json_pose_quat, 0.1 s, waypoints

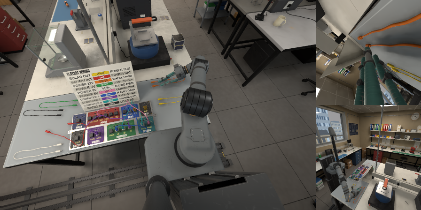R 614 24 906, -4 89 -45, 0 -45 -89, 27. Base. Camera 2 156 1707, 46 -8 -89, -17 -98 0
{"arm": {"position": [0.614, 0.024, 0.906], "rotation": [0.522, -0.853, -0.012, 0.015], "gripper": 0.027}, "base": [0.000, 0.000, 0.000]}

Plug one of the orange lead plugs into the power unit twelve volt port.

{"arm": {"position": [0.616, 0.063, 0.894], "rotation": [0.521, -0.853, -0.010, 0.015]}}
